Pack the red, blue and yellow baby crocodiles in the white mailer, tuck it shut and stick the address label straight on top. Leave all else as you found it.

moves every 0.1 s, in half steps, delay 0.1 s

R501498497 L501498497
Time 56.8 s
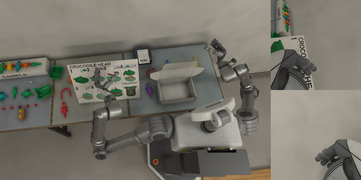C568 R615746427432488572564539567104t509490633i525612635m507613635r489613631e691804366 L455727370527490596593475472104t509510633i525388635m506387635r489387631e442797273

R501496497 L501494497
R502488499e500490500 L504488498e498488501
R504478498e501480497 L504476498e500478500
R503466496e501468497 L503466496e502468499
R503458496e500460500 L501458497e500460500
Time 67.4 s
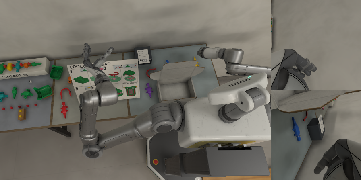C568 R608764424501571571400500501027t514520635i516580636m507547580r489543572e713729358 L455672370527490596593475472104t509510633i525388635m506387635r489387631e443742273

R495568498500502500500
R494580496
R494584496
R496584496
R496582496500502500500
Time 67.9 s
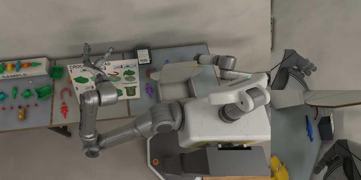C568 R606783424501571570400501502027t514520635i516580636m507547580r489543572e710742354 L455672370527490596593475472104t509510633i525388635m506387635r489387631e443742273

R496570497
R498556496
R501538497
R501526497
R502512499
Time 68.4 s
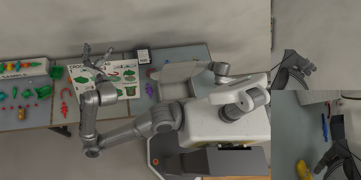C568 R605798424502571570400501502027t514520635i516580636m507547580r489543572e705753348 L455672370527490596593475472104t509510633i525388635m506387635r489387631e443742273

R502504499
hold
hold
R503498496501498502500t501504500i500498500
R504498496501496502500t501507500i500494500
R504498496500496500500t501507500
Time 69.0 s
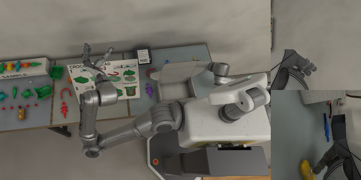C568 R605800424502571570400500502026t514521635i516580636m507547580r489543572e705754347 L455672370527490596593475472104t509510633i525388635m506387635r489387631e443742273

R503498496500496500500t501506500i500494500
R503498496t501505500i500494500
Rt501505500i500494500
Rt501505500i500494500
Rt500501499i500498499
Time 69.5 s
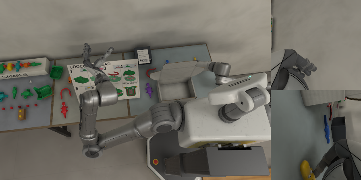C568 R606800423500571571400500499013t515530635i517571636m507547580r489543572e706752347 L455672370527490596593475472104t509510633i525388635m506387635r489387631e443742273

Rt500505498i500494498m500500499r500500499
Rt500509497i501490497m500500496r500500497
Rt501512497i502488497
Rt501512497m500500497r500500497
Rt501512497m500500497r500500497
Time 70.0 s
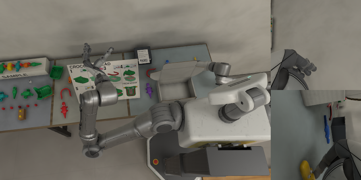C568 R606800423500571570400500499011t515531634i517569635m507547577r489544569e706752347 L455672370527490596593475472104t509510633i525388635m506387635r489387631e443742273

Rt501512497i501490497m500500497r500500497
Rt501512497m500500497r500500497
Rt501512497m500500497r500501497
R501496497t501512497m500500497r500501497
R501486497t501512497m500500497r500501497
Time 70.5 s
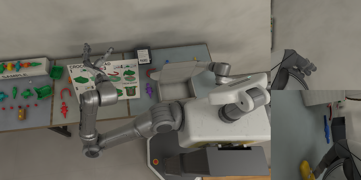C568 R606800423500571570400500499011t515531634i517569635m507548572r489544564e706752347 L455672370527490596593475472104t509510633i525388635m506387635r489387631e443742273

R501470497t501512497m500500497
R497444499498504501500t501511497m500501497r500501498
R492420497492512502500t501511497
R484402495486522503500t501511497r500502499
R476392492480530505500t501511497
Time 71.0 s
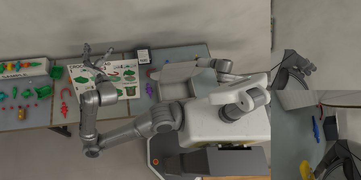C568 R605787423503574568400499505011t515532634i516569635m507549568r489546561e707748351 L455672370527490596593475472104t509510633i525388635m506387635r489387631e443742273

R470388490477536507500t501511497
R470384489474538506500t501511497
R469384487474536506500t501511497
R468386485474532506500t500511497e444440584
R467390479473526505500t500511497
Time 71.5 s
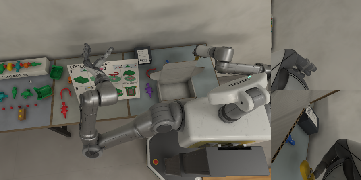C568 R597759420516587547407498535011t515532634i516569635m507549568r489547560e697739368 L455672370526490596593475472104t509510633i525388635m506387635r489387631e443742273

R462392470473518505500t500511497i502489497
R459400458473508505500t500511497
R455406451473498505500t500511497
R453416443473486505500t500511497
R450422436472478507500t500511497
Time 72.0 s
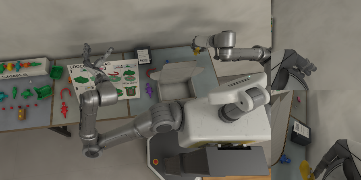C568 R587733409516596524410504543011t515532634i517569635m507549568r489547560e683722386 L455672370527490596593475472104t509510633i525388635m506387635r489387631e442742273

R448430428472470507500t500511497
R446438424472464507500t500511497
R445440422473460509500t500511497
R443442423473460509500t500511497
R442444422473460509500t500511497
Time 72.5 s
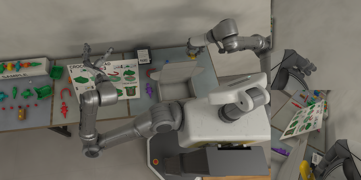C568 R573717389507600505401506513011t515532634i517569635m507549568r489547560e671710393 L455672370526490596593475472104t509510633i525388635m506387635r489387631e442742273

R441452420473460509500t500511497
R441480418478462509500t500511497e426514513
R442514422484466508500t500511497e431540506
R457556437493478508500t500511497
R474588457503490505500t500511497
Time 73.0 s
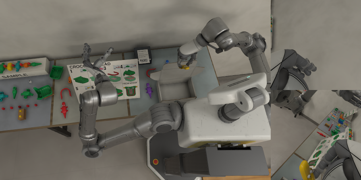C568 R557713368503599488402501480011t515532634i517569635m507549568r489547560e653709397 L455672370526490596593475472104t509510633i525388635m506387635r489387631e442742273

R489606474510500506500t500511497 L505496497
R496610484513506504500t500511497
R500612491515510503500t500511497e515586468
R501614493517510503500t500511497e514588461
R501614493517510503500t500511497e517586458
